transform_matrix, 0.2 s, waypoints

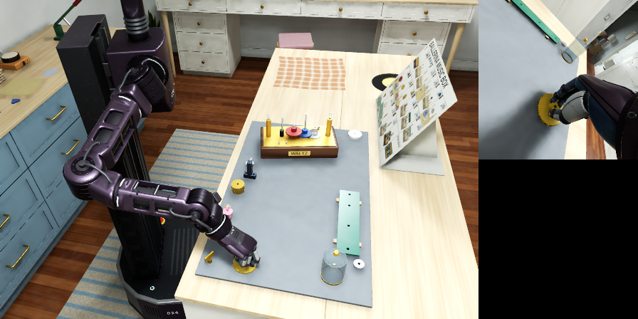R 315 -554 905, 0 0 -100, 93 -38 0, 9, tips 13 28 105, 21 50 106, 5 51 105, -8 34 50, -18 34 45. Base. Camera 302 -1131 1704, 2 77 -64, 100 -6 -5
matrix: 0.377 0.926 0.001 0.315 0.926 -0.377 -0.001 -0.554 0.000 0.001 -1.000 0.905; gripper: 0.009; thumb: 0.013 0.028 0.105; index: 0.021 0.050 0.106; middle: 0.005 0.051 0.105; ring: -0.008 0.034 0.050; little: -0.018 0.034 0.045
base: 0.000 0.000 0.000

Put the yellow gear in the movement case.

matrix: 0.375 0.927 -0.002 0.316 0.927 -0.375 0.000 -0.553 -0.001 -0.002 -1.000 0.914; gripper: 0.000; thumb: 0.014 0.044 0.099; index: 0.019 0.041 0.103; middle: 0.005 0.046 0.102; ring: -0.008 0.034 0.048; little: -0.018 0.034 0.043
